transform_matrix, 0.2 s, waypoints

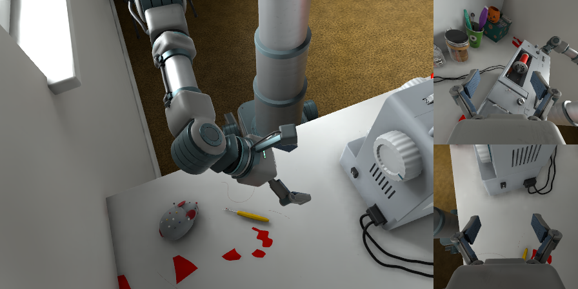R 380 -108 839, 12 74 -66, 99 -17 0, 96. L 484 251 1041, 36 -86 -36, -81 -47 33, 96. Camera 602 -247 1379, -52 1 -85, 25 96 -14
right matrix: 0.112 0.986 0.121 0.380 0.649 -0.165 0.743 -0.108 0.753 -0.005 -0.658 0.839; gripper: 0.096
left matrix: 0.458 -0.814 0.356 0.484 -0.172 -0.474 -0.864 0.251 0.872 0.335 -0.357 1.041; gripper: 0.096

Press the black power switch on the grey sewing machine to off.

done
